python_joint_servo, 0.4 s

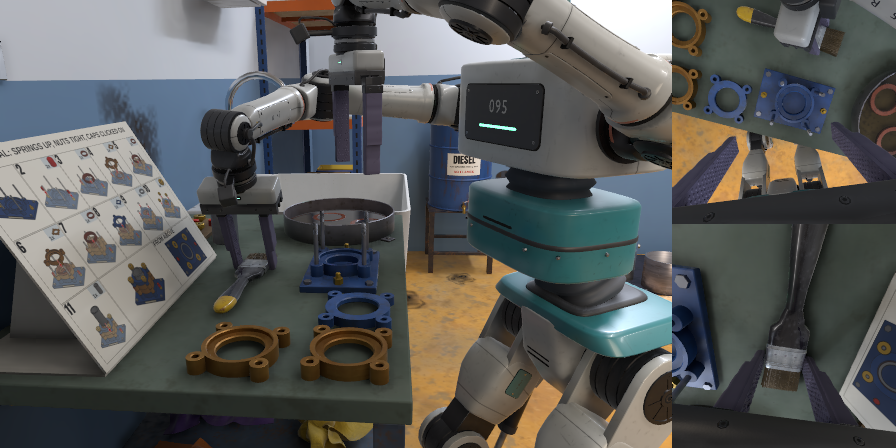R joints 97 13 -105 62 -83 102 -17, 528 -164 17, -16 -31 -94, 91 -42 -1, 53. L joints 117 2 -85 84 -63 98 -95, 368 -61 204, 0 0 -100, 0 -100 0, 128. Torso joints 303. Base. Camera 648 726 331, -28 -92 -27, -95 30 -2
right.servo_j([1.690, 0.221, -1.824, 1.089, -1.456, 1.772, -0.303])
right.gripper.move(0.053)
left.servo_j([2.050, 0.036, -1.488, 1.467, -1.099, 1.708, -1.657])
left.gripper.move(0.128)
torso.move(0.303)
base.move(0.000, 0.000, 0.000)

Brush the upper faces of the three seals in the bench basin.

right.servo_j([1.690, 0.219, -1.826, 1.086, -1.456, 1.774, -0.304])
right.gripper.move(0.066)
